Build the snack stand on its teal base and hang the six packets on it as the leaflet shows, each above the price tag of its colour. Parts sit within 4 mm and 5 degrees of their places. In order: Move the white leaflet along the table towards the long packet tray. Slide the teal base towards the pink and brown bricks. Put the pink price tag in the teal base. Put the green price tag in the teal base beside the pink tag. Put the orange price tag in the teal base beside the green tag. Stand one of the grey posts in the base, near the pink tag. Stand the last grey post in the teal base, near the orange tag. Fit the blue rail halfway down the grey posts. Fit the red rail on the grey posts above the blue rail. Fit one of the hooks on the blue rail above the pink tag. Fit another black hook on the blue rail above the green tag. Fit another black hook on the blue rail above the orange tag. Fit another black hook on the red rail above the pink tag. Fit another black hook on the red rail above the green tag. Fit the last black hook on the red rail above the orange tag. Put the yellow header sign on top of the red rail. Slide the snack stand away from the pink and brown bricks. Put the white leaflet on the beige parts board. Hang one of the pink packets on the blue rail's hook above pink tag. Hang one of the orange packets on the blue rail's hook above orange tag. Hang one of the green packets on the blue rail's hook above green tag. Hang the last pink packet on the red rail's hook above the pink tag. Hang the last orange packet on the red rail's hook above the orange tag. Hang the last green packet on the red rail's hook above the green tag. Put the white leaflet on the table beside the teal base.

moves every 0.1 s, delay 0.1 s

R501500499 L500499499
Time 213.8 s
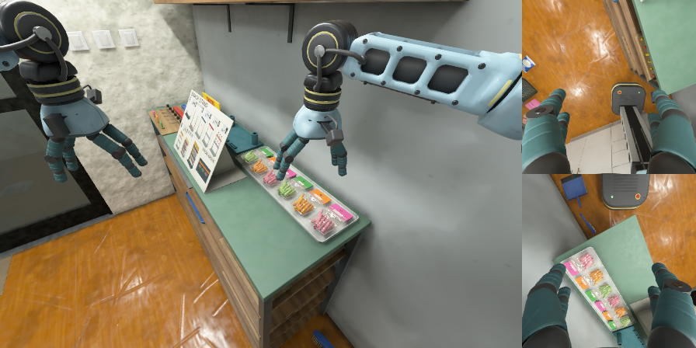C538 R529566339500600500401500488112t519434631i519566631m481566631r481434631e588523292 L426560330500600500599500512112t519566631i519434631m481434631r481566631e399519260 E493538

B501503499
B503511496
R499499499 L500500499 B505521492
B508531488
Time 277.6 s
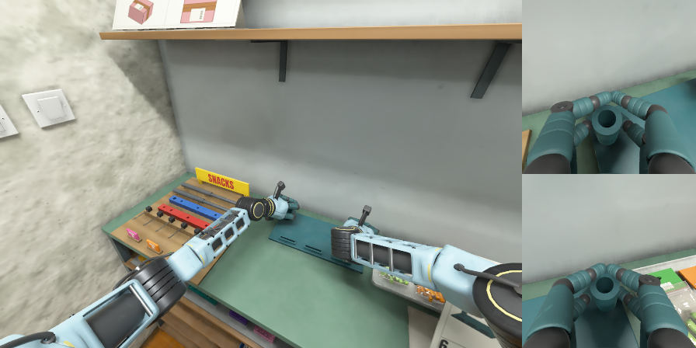C533 R586630371558549565574500433000t519489630i519504629m481516631r481476632e579563273 L530630399565547560568500427000t519509627i519495624m481480631r481515630e452599301 E520532

Lt500501500i500497501m500514495r500490496
R498498493i501470478m501460471r501547470 L497497493t500486494i500519491m500530486r500475487
R494498487 L494497488t500476487i500533479m500542474r500462476
R491498480 L491497482t500479489r500462476
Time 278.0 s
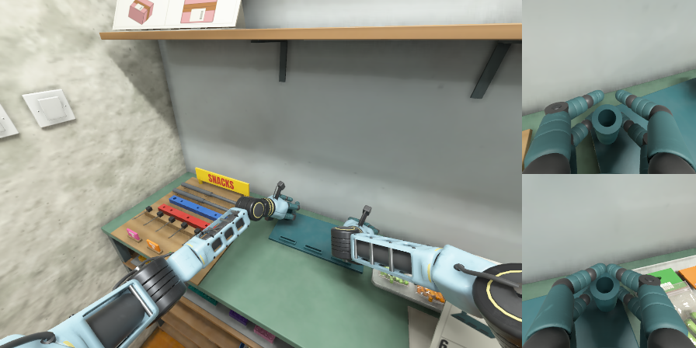C533 R586630371558549565574500433000t519489630i519504629m481516631r481475632e579563273 L530630399565547560568500427008t519513628i519489627m481480632r481516630e452599301 E520532

R488498474501501499500 L487497476t500488493i500518487m500540475r500465477
R486498471t499524486i500468474m500462475r500546473 L485497473500501501500t500494497i500510494m500532483r500473485
R485498471 L485497473t500500501i500501500m500524490r500481492e478508492
R485498472 L485497474t500506503i500492504m500514495r500491496
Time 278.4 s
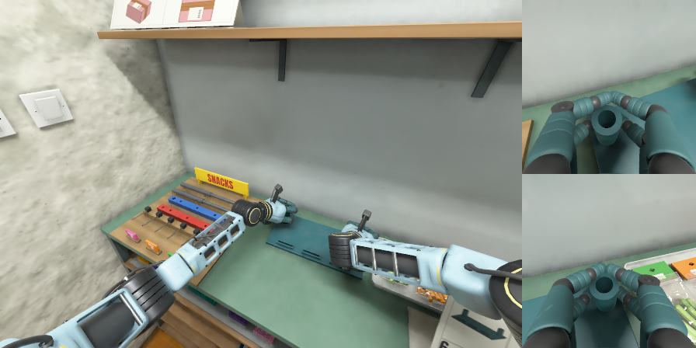C533 R583630365559549565574500433000t520489630i519503629m481516630r481475632e582560272 L527630393565547560568500427000t519507626i519497623m481481631r481514630e445603297 E520532

R485498472500501499500 L486497474499501500500t500511504i500485506m500506498r500498499
R485498472 L486497474i500487505
R484498472 L485498474499501500500t500498499i500502499m500519492r500485494
R484498472501501499500e497496501 L485498474t500483493i500523488m500536482r500469484e489505493
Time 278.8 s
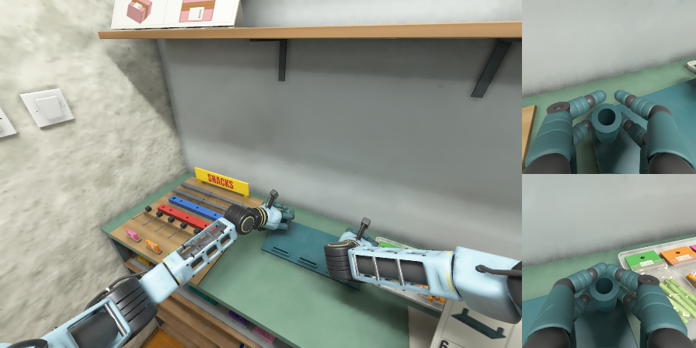C533 R580630357559549564573500432000t520492629i519502629m481516630r481475632e584557271 L524629386566547559567500426014t519517629i519486628m481477632r481518631e437606293 E520532

R482498473 L487498475500502500500t500475487i500534478m500547472r500460474e484503490
R481498473500501499500 L487500475t500481490i500529481
R481498473 L486500473t500488493
R482498472 L486500473r500462475
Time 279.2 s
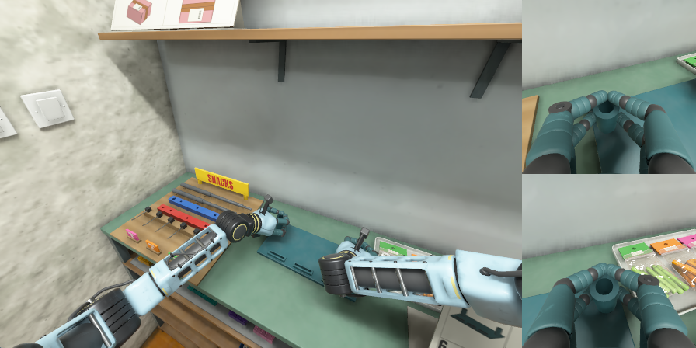C533 R576630349560548564573500431000t520492629i519502629m481516630r481475632e585555271 L519629379566547558566500425000t519505625i519491627m481476633r481516631e431608289 E520532

R482498472 L486500473499501500500t499488493
R483498474500501500500 L487500474i500528480
R485498476 L488500476
R487498480 L490500479i500529480
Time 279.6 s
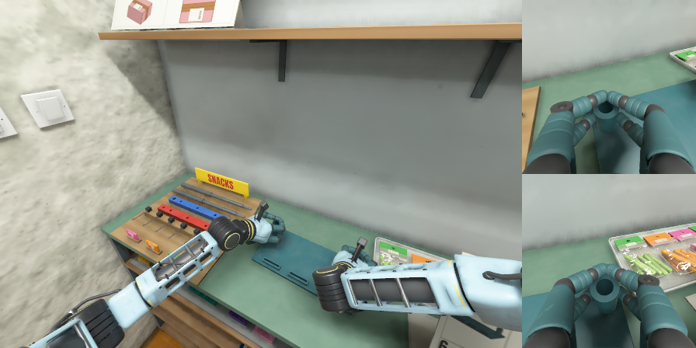C533 R572630342561548563572500431000t520492629i519502629m481515631r481476632e585554271 L516629372567547558565500424000t519504624i519491628m481476633r481516631e425609285 E520532

Lt500491496
hold
hold
L497500493
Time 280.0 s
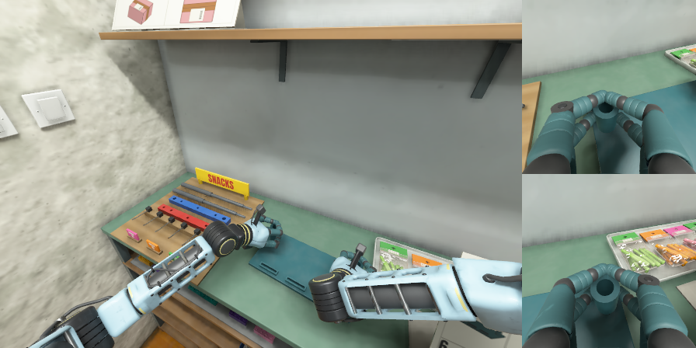C533 R570630338561548563572500431000t520492629i519502629m481516631r481477632e585554271 L514629369567547558565500424000t519501624i519492628m481476633r481516631e423609282 E520532

Lt500491495
hold
hold
R499498498500500500500 L499498498500500500500
hold
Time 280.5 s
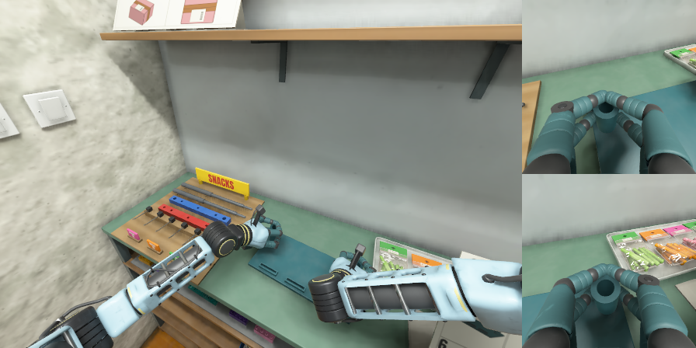C533 R570630338561548563572500431000t519492628i519502629m481516631r481477632e585554272 L514629369567547557565500424000t519502624i519492628m481476633r481516631e423609283 E520532

hold
hold
R500499498500500500500 L500499498
hold
Rt499520487i500471475 Lt500492495i500527480
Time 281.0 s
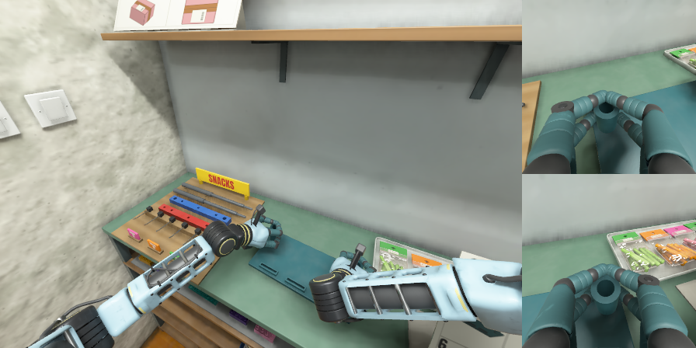C532 R570630339561548564573499431000t519492628i519502629m481515630r481477632e586554272 L515629370567547557565500424000t519502624i519492628m481476633r481517631e423609283 E520532

Rt499519487
R500499499500500500500i500472476 Lt500493494i500526480
Rt500518488i500473476
R500499498t500517488i500474476 Lt500494495i500525481
Rt500516489 Li500524481
Rt499515489i500475477 Lt500494496m500545473
Rt499509493i500483485m500468481r500537480 Lt500500499i500517487m500539478r500467481
Rt499491501i500507499m500489494r500517493 Lt500516505i500496499m500519492r500488494
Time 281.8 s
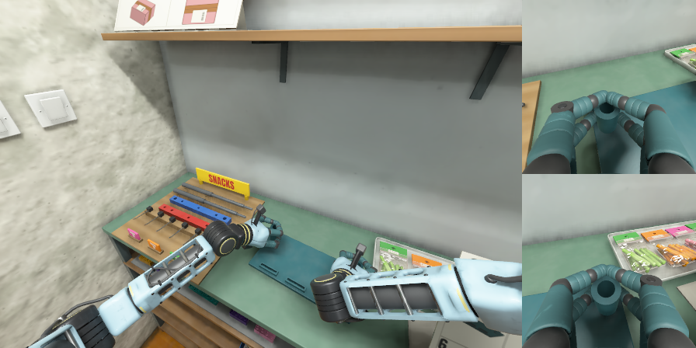C532 R570630339560548564573499432000t519492626i519502626m481515630r481478631e586554272 L515629370567547557565499424000t519503623i519493627m481477632r481517631e424609284 E520532

Rt500473505i500532505m500512500r500495499 Lt500531507i500475504m500496498r500510500
Rt500469505i500538506m500518500r500489499 Lt500533507i500469505m500490499r500515501
Rt500477504i500535506m500519501r500488500 Lt500522504i500467505m500489499r500517501
Rt500491500i500516501m500513500r500490500 L501499499t500508501m500490499r500512501
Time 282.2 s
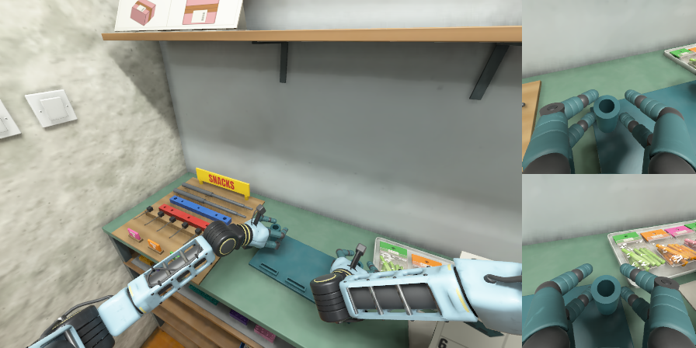C532 R570630339560548564573499432046t519466631i519528631m481526631r481472631e587554273 L515629370567547557565500424044t519533630i519473631m481472631r481526631e424609284 E520532

Rt500499500i500504500m500505500r500496500 Li500494500m500496500r500505500
Rt500502500i500498500m500501500 Lt500498500i500503500m500499500
Rt500503500i500497500m500499500r500501500 Lm500502500r500499500
Lt500498500i500505500
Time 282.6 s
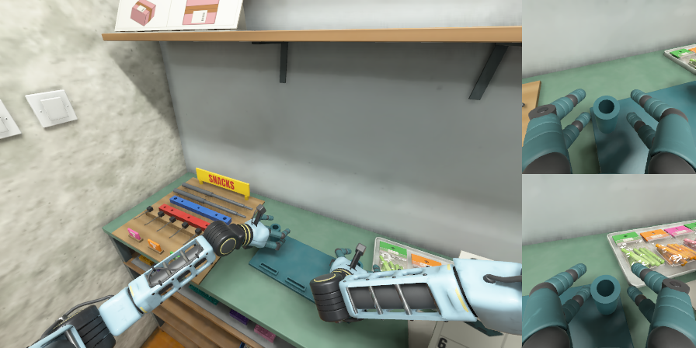C532 R570630339560548564573499432059t519463631i519537631m481534631r481466631e586554273 L515629370567547557565500424058t519536631i519462632m481465631r481534631e424609284 E520532

Rt500502500i500498500
Ri500498500 Lt500499500
Rt500501500 Lt500499500
Rt500501500 Li500501499
Rt500501500i500499500 Lt500499500i500502499
Rt500502500i500498500
Rt500501500
Ri500499500
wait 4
R500500500500502500500 L500500500
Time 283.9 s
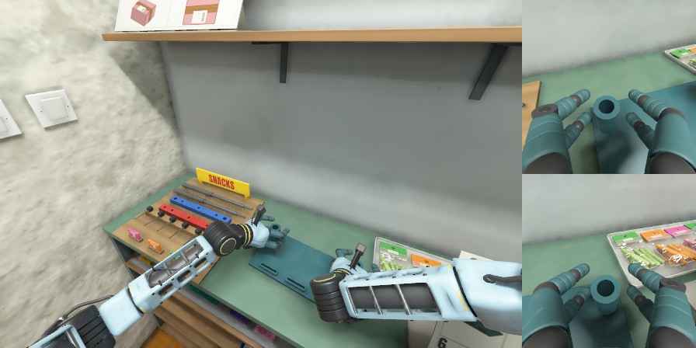C532 R570630339560548564573499432051t519467631i519533631m481534631r481467631e586554273 L515629370567547557565500424050t519534631i519467631m481467631r481533631e424609284 E520532

hold
hold
hold
R493494492 L494495491
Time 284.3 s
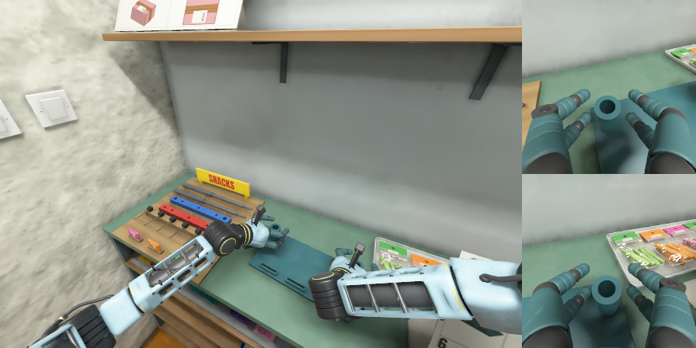C532 R570630339562548563572499430051t519467631i519533631m481534631r481467631e586555273 L515629370567547557565500424050t519534631i519467631m481467631r481533631e424609284 E520532

R486489485 L487491484
R481484481 L482486481
R480481480 L480482481
R478475477 L477475479
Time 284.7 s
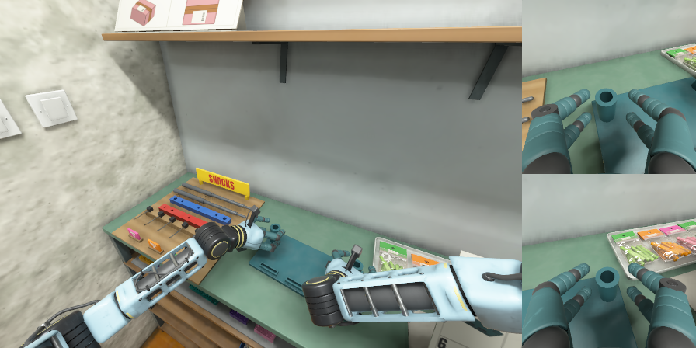C532 R565626335561548563572499430051t519467631i519533631m481534631r481467631e585553273 L510626366567547558565500424050t519534631i519467631m481467631r481533631e419609282 E520532

R477470475 L475470477499501500500
R479471477 L476471479
R483476481 L481476482
R490486489 L489485489
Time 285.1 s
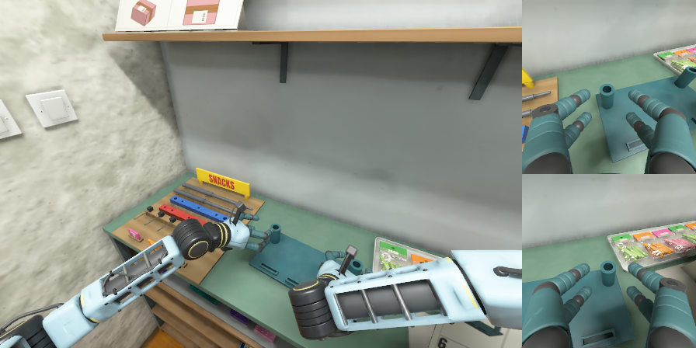C532 R558617327561548563572499431051t519467631i519533631m481534631r481467631e584548273 L501617358567547557565499424050t519534631i519467631m481467631r481533631e409604277 E520532

R496493495
hold
hold
hold
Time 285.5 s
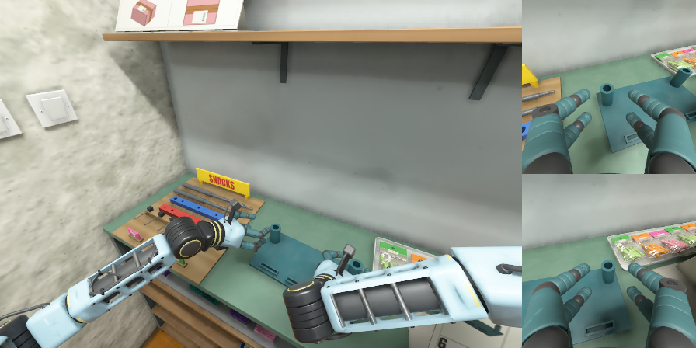C532 R556614325561548563572499430051t519467631i519533631m481534631r481467631e584546273 L500614357567547557565499424050t519534631i519467631m481467631r481533631e405601276 E520532

R494488495498495501500t500494500i500506500m500506500r500494500 L490493495499503505500t500494500i500506500m500506500r500494499
R487476492495488502500t500482500i500518500m500518500r500482500 L478486492498507510500t500488500i500512500m500512500r500488499
R478463488492480504500t500471500i500529500m500529500r500471500 L463479488496512517500t500488500i500512500m500512500r500488500
R472457485489474505500t500474500i500528499m500528500r500472500 L453474485495516522500t500497499i500504499m500504499r500495499
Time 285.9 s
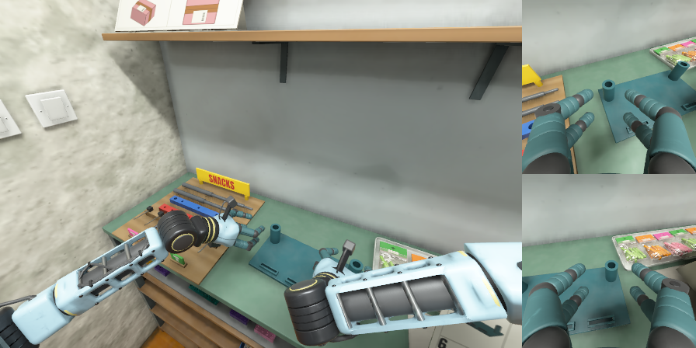C532 R552609323555551566578498437070t519456631i519542632m481542631r481458631e585543272 L495611355567553552561503421036t519526631i519474631m481473631r481527631e402596277 E520532

R467458483487470506500t500484500i500519499 L446474483494518525500t500489497i500518495m500518495r500482495
R466462483487469506500t500493499 L443477481493519526500t500497499i500504499m500504499r500496499
R466467483487469506500t500498500 L443482481492520527500t500488497i500518494m500518494r500482494e485453495
R468471484488470506500 L443486480492520527500t500502502i500495502m500496502r500504502
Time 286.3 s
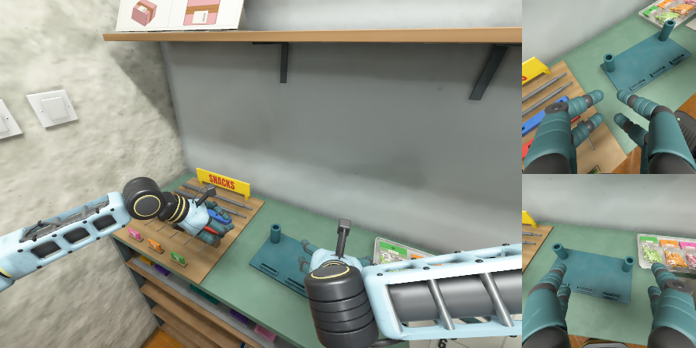C532 R540595318525565571595496470112t519435631i519565631m481566631r481434631e594532264 L475604349556575535540512409016t519518629i519485629m481485629r481515629e390572278 E520532

R473476487490475505500 L444489480492520527500t500496500i500507499m500507499r500493499
R480482491492481504500 L447491481493519525500t500505503i500491504m500491504r500509504
R489489494495489503500 L456492484494515521500t500503501
L468494487495511516500
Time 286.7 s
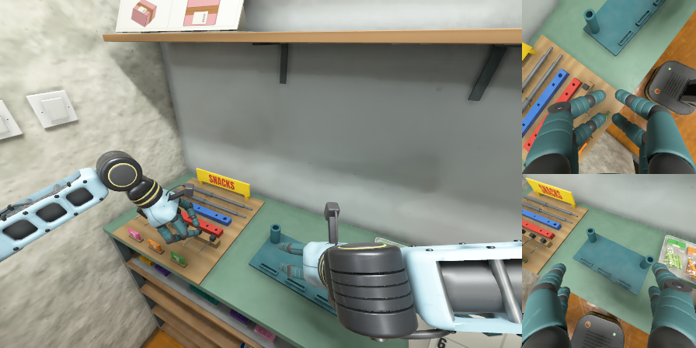C532 R530588314502574567600499498112t519434631i519566631m481567631r481434631e601528258 L455601343536592516513512402014t519517630i519486630m481486630r481514630e388568276 E520532

L481496492497506511500
R500500499 L491498495498503506500
hold
L500499498
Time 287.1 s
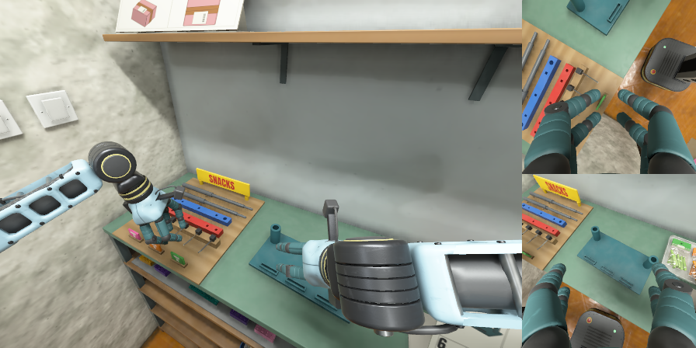C532 R529587313499575566600500501112t519434631i519566631m481567631r481434631e602529257 L448600340526596510505510401022t519519631i519481631m481481631r481519631e388566276 E520532

hold
hold
hold
R501496498e499495499 L500496499
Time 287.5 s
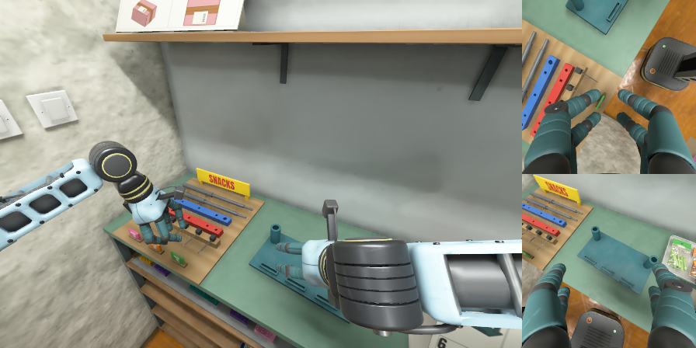C532 R529587313499575566600500501112t519434631i519566631m481567631r481434631e602529257 L448600340526596510505509401022t519519631i519481631m481481631r481519631e388565276 E520532

R501491498e499490499 L500491499e500492500
R501485499e500484499 L500484498e500485500
R501478499e500479500 L500478498e500479500
R501473499e500475500 L501473498e500473500
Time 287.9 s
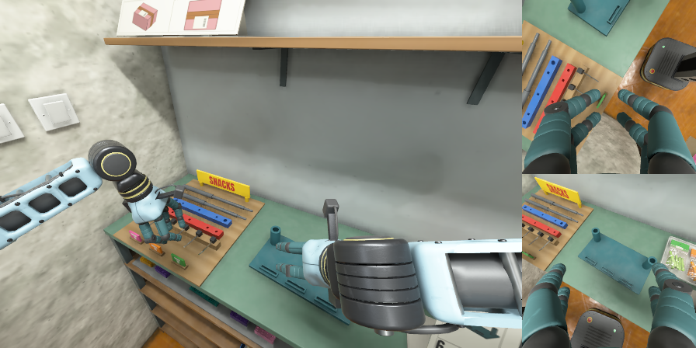C532 R530587313499575566600500501112t519434631i519566631m481567631r481434631e602529256 L448599340526596510505509401022t519519631i519481631m481481631r481519631e388566276 E520532

R501467498e500472499 L501468499e500469501
R500468498e500472499 L501468498e500469501
R500471499e500474499 L500471498e500471500
R500476499e500477500 L500475498e500475500
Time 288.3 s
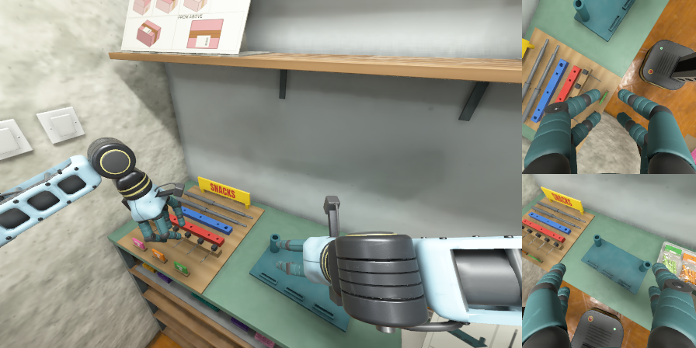C532 R530585313499575566600500501112t519434631i519566631m481567631r481434631e602528256 L448598340526596510505509401022t519519631i519481631m481481631r481519631e388566276 E520532

R501478499e500478501 L500478499e500476500
R501477499e500477501 L501476499e500475500
R501475498e500475500 L501475498e500474500
R501476498e500476500 L501475498e500475500
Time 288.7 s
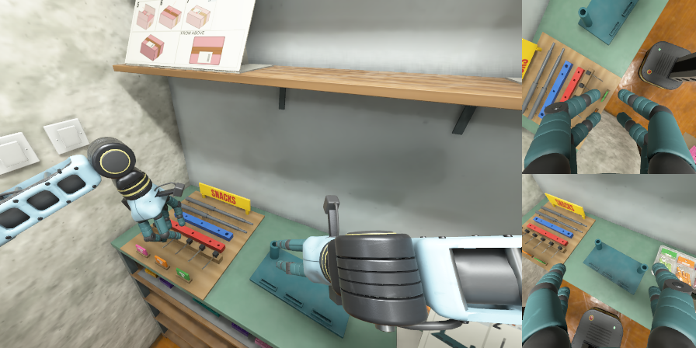C532 R530585313499575566600500501112t519434631i519566631m481567631r481434631e602528256 L448598340526596510505509401022t519519631i519481631m481481631r481519631e388565276 E520532

R501476498e500476500 L500475498e500475500
R501476499e500477501 L500475498e500475500
R500474499e500476500 L500474498e500473500
R500476498e500477501 L501477498e500475500
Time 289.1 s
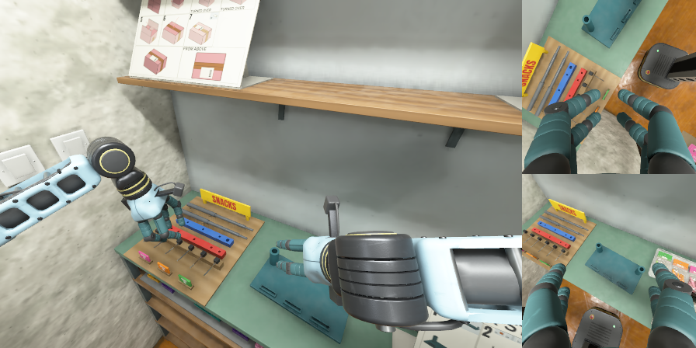C532 R530585313499575566600500501112t519434631i519566631m481567631r481434631e602528256 L448598340526596510505509401022t519519631i519481631m481481631r481519631e388566276 E520532

R501475498e500476500 L501476498e500474500
R501475498e500476500 L501475498e500474500
R501476499e500477501 L500476498e500475500
R501478499e499477502 L500478498e500476500
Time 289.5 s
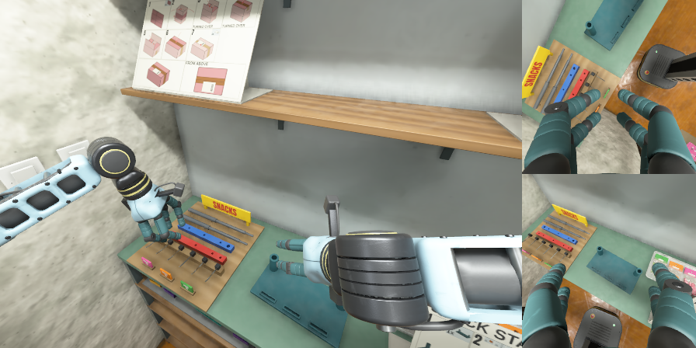C532 R530585313499575566600500501112t519434631i519566631m481567631r481434631e602528256 L448598340526596510505509401022t519519631i519481631m481481631r481519631e388565276 E520532

R501482498e499478503 L500481499e500478499
R500487498e499484502 L501486499e500483499
Le500492500
hold
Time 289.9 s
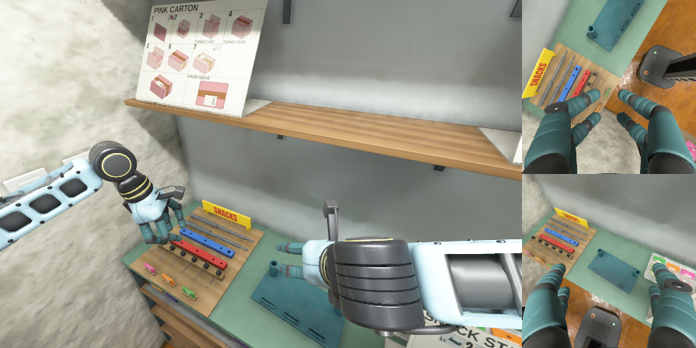C532 R530587313499575566600500501112t519434631i519566631m481567631r481434631e602528257 L448600340526596510505509401022t519519631i519481631m481481631r481519631e388566276 E520532

hold
hold
B500501499
B498505489
B494512473
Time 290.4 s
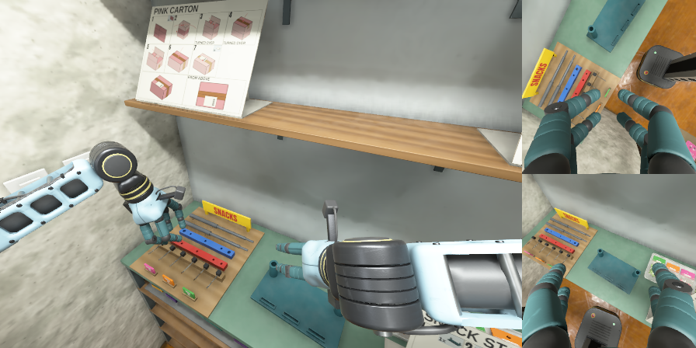C532 R529587313499575566600500501112t519434631i519566631m481567631r481434631e601528257 L448600340526596510505509401022t519519631i519481631m481481631r481519631e388566276 E520532

B491520456
L497499497 B489526444
B488529438
B488530437
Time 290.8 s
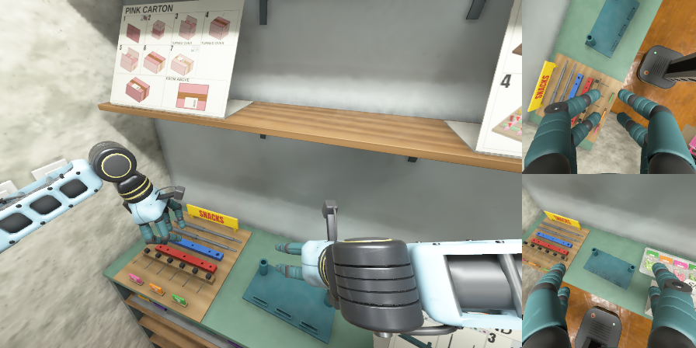C532 R529587313499575566600501501112t519434631i519566631m481567631r481434631e600528257 L448599340526596510505509401022t519519631i519481631m481481631r481519631e387566276 E520532

R501500500 B490527442
B492522453
B494514468
B497506485
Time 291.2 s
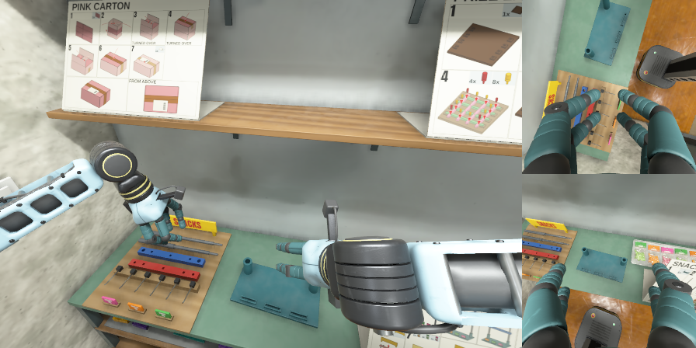C532 R530587314500575566600500501112t519434631i519566631m481567631r481434631e603528257 L449600340526596510505509401022t519519631i519481631m481481631r481519631e389566277 E520532

hold
hold
hold
hold
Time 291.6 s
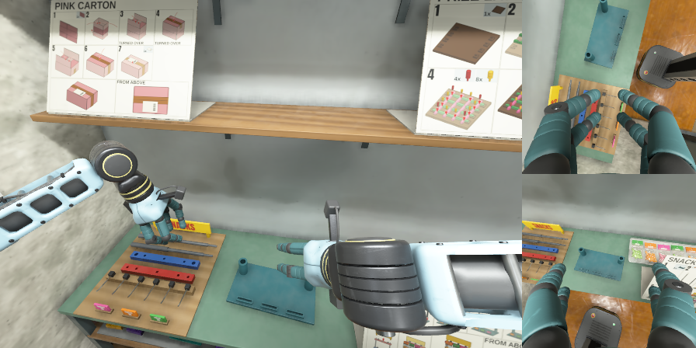C532 R530587313499575566600500501112t519434631i519566631m481567631r481434631e602528256 L448600340526596510504509401022t519519631i519481631m481481631r481519631e388566276 E520532

hold
hold
hold
hold
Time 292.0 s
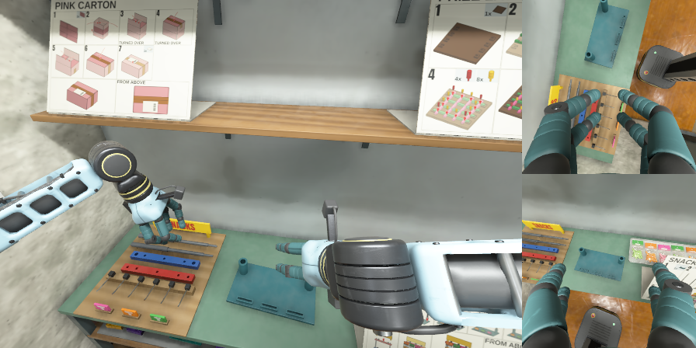C532 R529587313499575566600500501112t519434631i519566631m481567631r481434631e602528257 L448600340526596510505509401022t519519631i519481631m481481631r481519631e388566276 E520532

L501499498
R502502496498503504500
R504505493494509510500
R508509487489517519500
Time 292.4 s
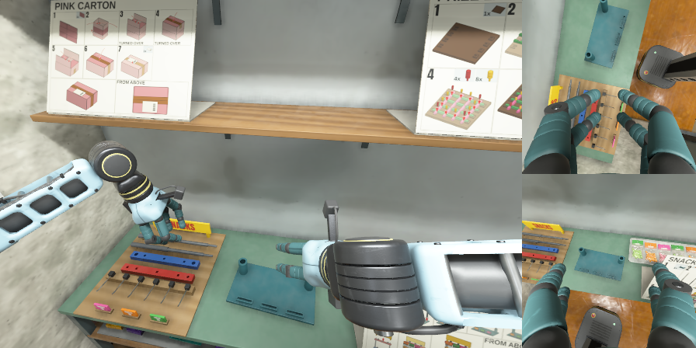C532 R530587313499576565600502500112t519434631i519566631m481567631r481434631e602528257 L448600340526596510505509401022t519519631i519481631m481481631r481519631e388566276 E520532

R512512481483525527500e522516488
R515515475478534535500e527520482
R517517468471544541500
R519517462463554546500
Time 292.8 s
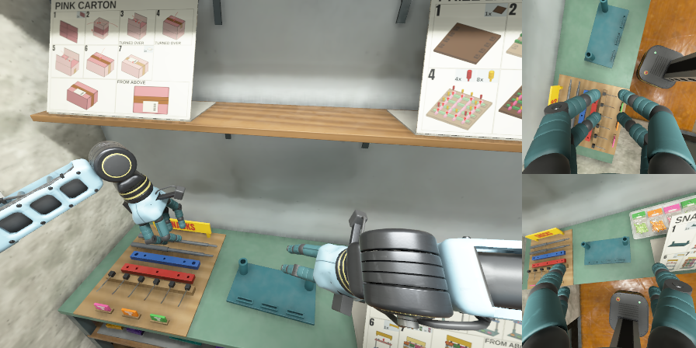C532 R533592307491585552591528469112t519434631i519566631m481567631r481434631e609534252 L448600340526596510505509401022t519519631i519481631m481481631r481519631e388566276 E520532

R521516458455562548500
R525514455447568547500
R528510454441571546500
R530505454435571544500
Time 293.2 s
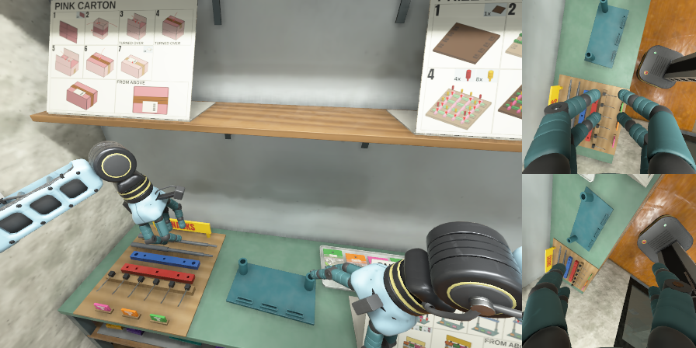C532 R540598292464591520521529406112t519434631i519566631m481567631r481434631e623547238 L448600340526596510505509401022t519519631i519481631m481481631r481519631e388566276 E520532

R533499456430570544500
R536492462427569544500
R541485469427567545500
R547480476428564547500
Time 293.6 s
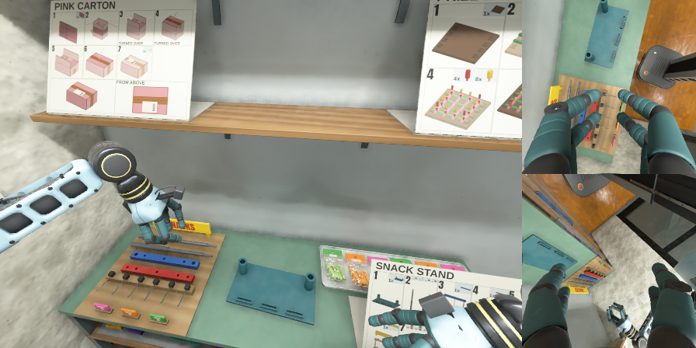C532 R550598277425566501447441438112t519434631i519566631m481566631r481434631e630557210 L448600340526596510505509401022t519519631i519481631m481481631r481519631e388567276 E520532

R555477482431561549500e478491420 Le500498501
R563476485437557549500e470479427
R569477486443553548500e466469438
R573478486451550547500e462464447
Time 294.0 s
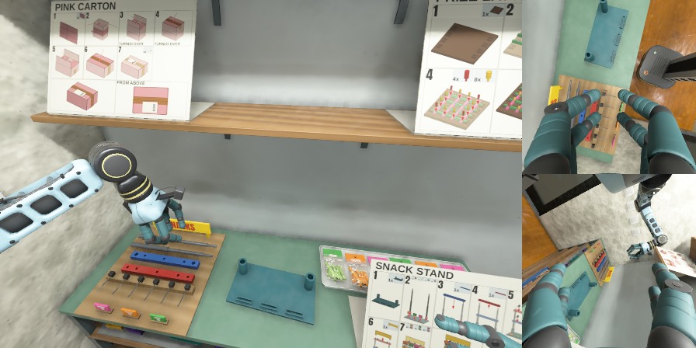C532 R569589270408525531490410543112t519434631i519566631m481566631r481434631e623555180 L448600340526596510504509401022t519519631i519481631m481481631r481519631e388566277 E520532

R573479484460546545500e461463457
R570480481468542540500e461461468
R564481479476537535500e464463477
R555482479482531529500e468467484
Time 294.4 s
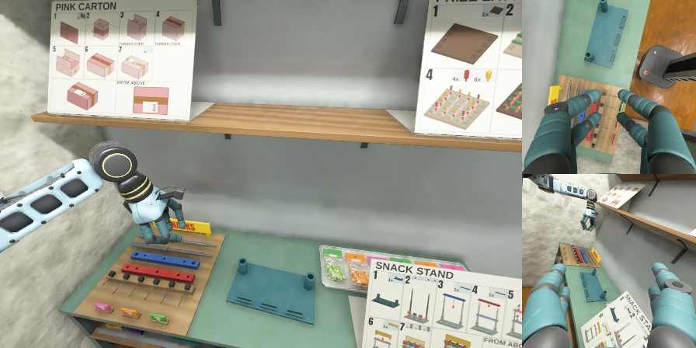C532 R595581266431508572564460566112t519434631i519566631m481566631r481434631e609542163 L448600340526596510504509401022t519519631i519481631m481481631r481519631e388566277 E520532

R545485481488525524500e474474490
R534488485492519517500e480481494
R522492490496513511500e487488497
R511495494
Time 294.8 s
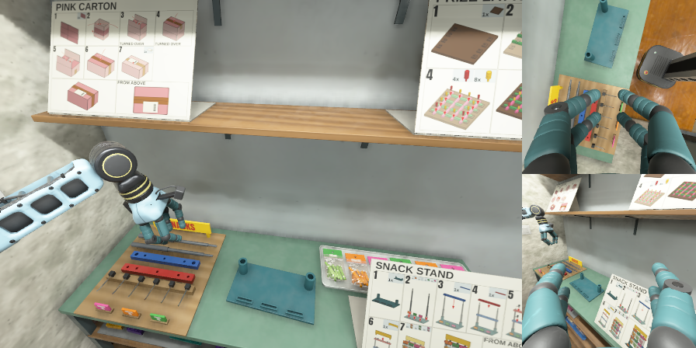C532 R614575260457506590590495544112t519434631i519566631m481566631r481434631e599532158 L448600340526596510505509401022t519519631i519481631m481481631r481519631e388566277 E520532

hold
hold
hold
L490509499500501501500
